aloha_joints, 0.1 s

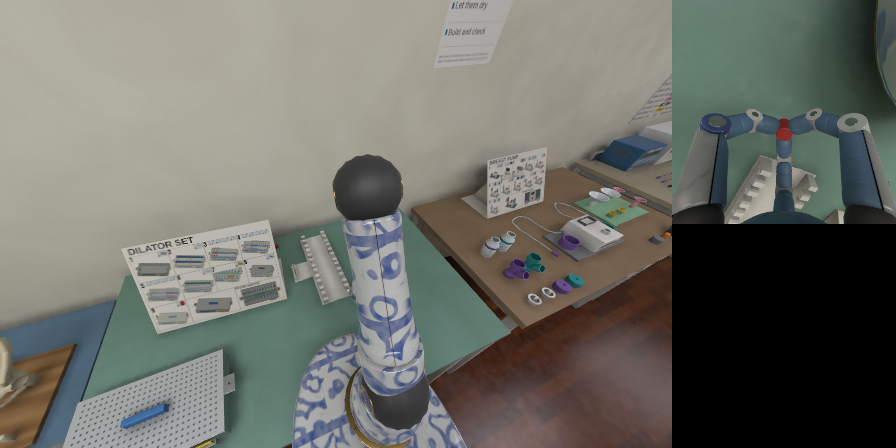R joints -2 27 -21 137 12 29 -120, 303 -88 45, -21 0 -98, -2 100 1, 12, tips 0 -14 131, 12 7 130, -13 7 131. Torso joints 581. Base. Camera 17 123 769, 67 -25 -70, -34 -94 0
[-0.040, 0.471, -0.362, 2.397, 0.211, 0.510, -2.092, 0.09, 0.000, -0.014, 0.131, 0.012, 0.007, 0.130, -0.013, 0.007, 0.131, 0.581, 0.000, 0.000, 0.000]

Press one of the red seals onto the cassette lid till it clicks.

[-0.170, 0.361, -0.380, 2.395, 0.137, 0.615, -1.986, 0.00, 0.000, 0.001, 0.120, -0.007, -0.004, 0.113, 0.007, -0.004, 0.113, 0.580, 0.000, 0.000, 0.000]
